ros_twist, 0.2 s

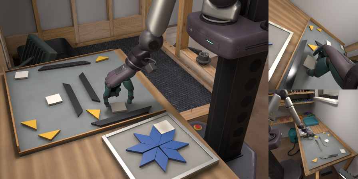R 507 90 38, 0 0 -100, 98 -19 0, 39, tips 15 10 125, 15 84 126, 7 44 74, -10 40 66, -21 39 60. Base. Camera 794 858 650, -34 -75 -57, -91 41 0

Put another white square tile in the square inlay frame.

twist: {linear: {x: 0.003, y: 0.001, z: -0.031}, angular: {x: 0.00, y: 0.00, z: 0.00}}
gripper: {position: 0.039}
thumb: {thumb_x: 0.000, thumb_y: 0.000, thumb_z: 0.000}
index: {index_x: 0.000, index_y: 0.000, index_z: 0.000}
middle: {middle_x: 0.000, middle_y: 0.000, middle_z: 0.000}
ring: {ring_x: 0.000, ring_y: 0.000, ring_z: 0.000}
little: {little_x: 0.000, little_y: 0.000, little_z: 0.000}
cmd_vel: {linear: {x: 0.000, y: 0.000}, angular: {z: 0.00}}
